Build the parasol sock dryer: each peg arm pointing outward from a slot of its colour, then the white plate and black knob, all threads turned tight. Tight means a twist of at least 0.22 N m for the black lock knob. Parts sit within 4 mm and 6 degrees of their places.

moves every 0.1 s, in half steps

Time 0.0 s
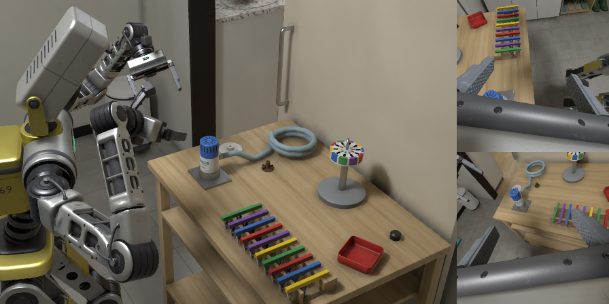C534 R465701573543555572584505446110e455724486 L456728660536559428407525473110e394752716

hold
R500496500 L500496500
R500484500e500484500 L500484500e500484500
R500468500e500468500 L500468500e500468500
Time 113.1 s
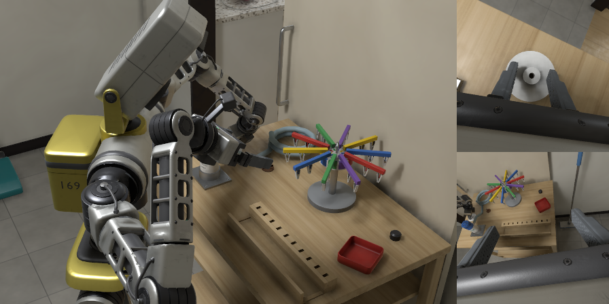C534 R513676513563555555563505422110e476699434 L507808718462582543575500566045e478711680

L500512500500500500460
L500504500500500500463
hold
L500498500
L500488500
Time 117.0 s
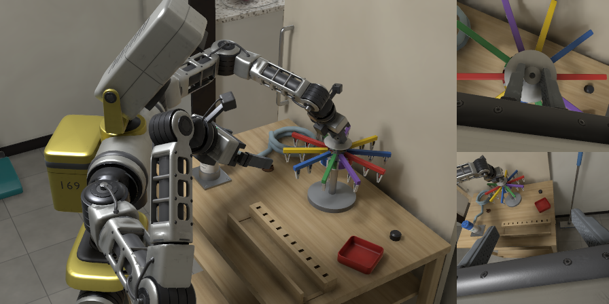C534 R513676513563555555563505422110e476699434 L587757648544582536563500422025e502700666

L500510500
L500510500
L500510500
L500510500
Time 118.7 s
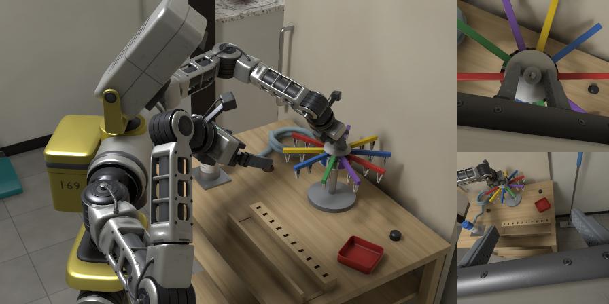C534 R513676513563555555563505422110e476699434 L587763649544582536562500422036e502702666

L500476500
L500464500
L500466500
L500472500
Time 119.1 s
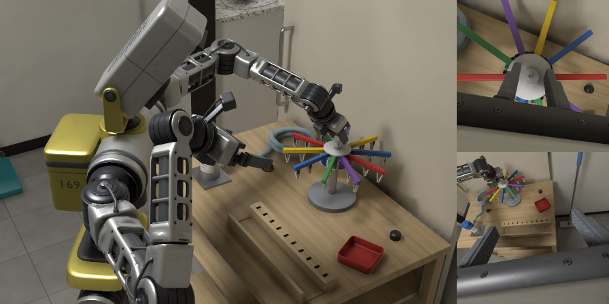C534 R513676513563555555563505422110e476699433 L587756649545582536562500422036e502699666

L500484500
hold
hold
hold
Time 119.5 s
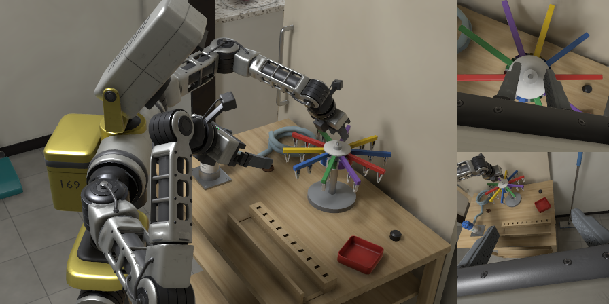C534 R513676513563555555563505422110e476699433 L587754649544582536562500422036e502699666

B500500496
B500500483
B500500466
R499500496 L502498494 B500500451
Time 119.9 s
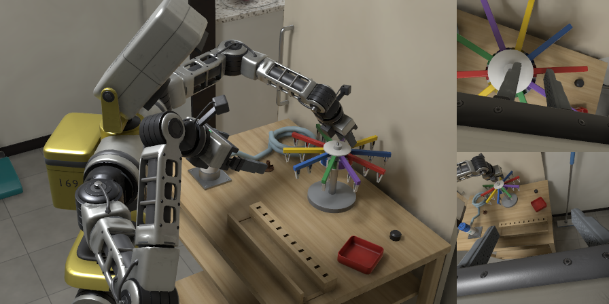C534 R509676508567555550557505418110e469699431 L593754638547582532557500418036e507699663

B500500441
B500500436
L500500500 B500500438
B500500445
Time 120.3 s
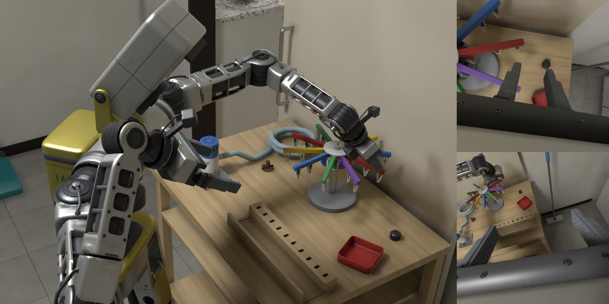C534 R499676494575555537541505409110e445699427 L606754606552582523540500408036e526699647

B500500458
B500500474
R501500502 L501502504
L500502506
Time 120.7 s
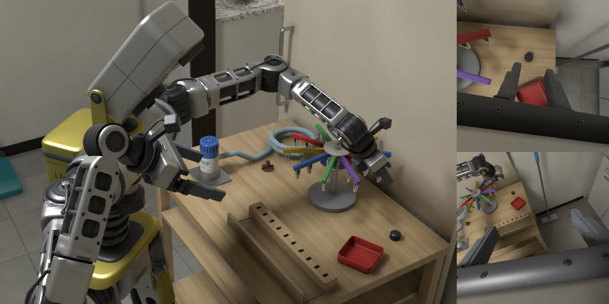C534 R495676490578555532535505406110e434699427 L609754595553582520534500406036e534699639

R501500502
hold
hold
L504510501500500500516
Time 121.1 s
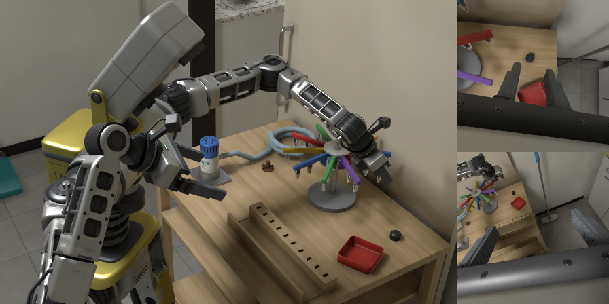C534 R495676490577555532535505406110e435699427 L608754596554582520534500406036e533699640

L512524503
L519546505500502500500
L529566508
L537586510500504500500
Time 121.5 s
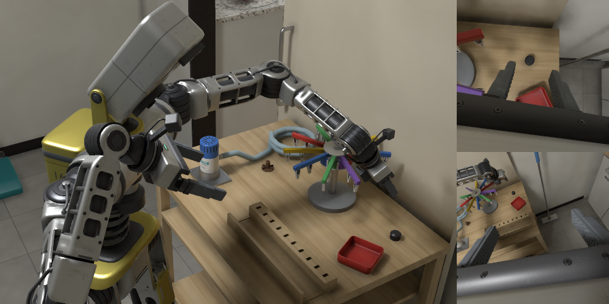C534 R495676490577555532535505406110e434699427 L614766597554582519533500406052e535702637

L541596511
L543600511501504498500
L541598511501504498500
L537588510500504500500
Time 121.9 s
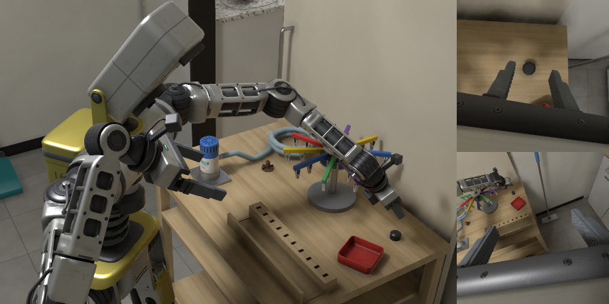C534 R495676490577555532535505406110e434699427 L622787600554582518530501405052e538712629

L533574509498504499500
L523552506
L514532504501502498500
L506512500
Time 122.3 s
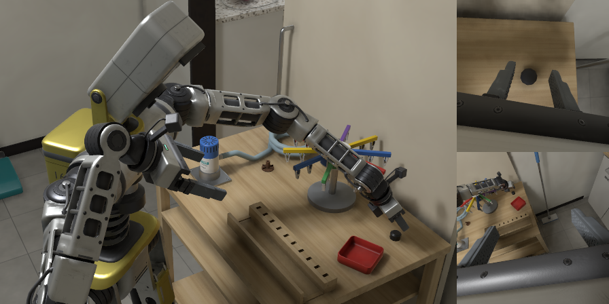C534 R495676490577555532535505406110e434699427 L627797601555582517528500404052e539720621

hold
hold
L500500500
L500502500
L502512501
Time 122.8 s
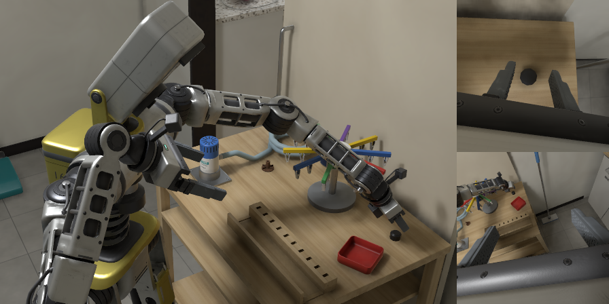C534 R495676490577555532535505406110e434699427 L627798601555582517528500404052e539721621

L501526502
L499540502
L499548502
L499540502
